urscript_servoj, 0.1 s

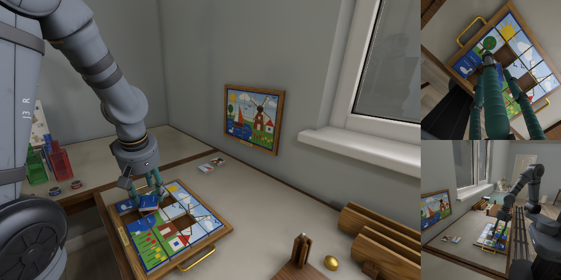R joints 54 -85 11 135 16 21 -80, 417 76 67, 18 25 -95, 98 -9 17, 61. Torso joints 630. Base. Camera 218 -410 431, 63 68 -37, 73 -68 -1
servoj([0.9391, -1.4895, 0.1899, 2.3644, 0.2845, 0.3679, -1.3911])
rq_move(133)
set_torso([0.630])
set_base([0.000, 0.000, 0.0000])

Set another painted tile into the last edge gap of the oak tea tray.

servoj([1.0370, -1.5784, 0.2172, 2.3487, 0.4897, 0.4663, -1.9290])
rq_move(141)
set_base([0.000, 0.000, 0.0002])
